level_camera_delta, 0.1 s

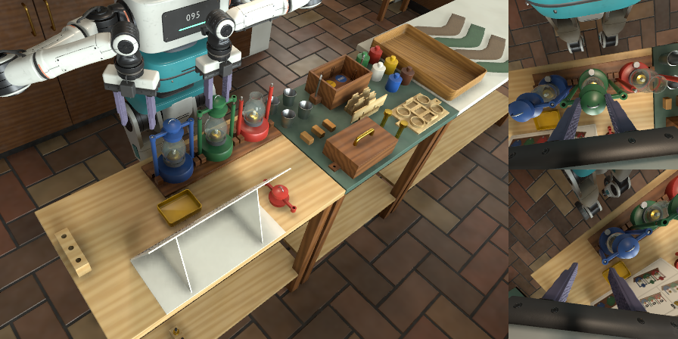R -241 807 834, 0 100 0, 100 0 -10, 66. L -32 839 986, 0 100 0, 78 0 63, 51. Base. Camera 1059, 8 76 65, 100 -10 0

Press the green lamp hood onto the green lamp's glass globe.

L500504500500500500494 B500500500
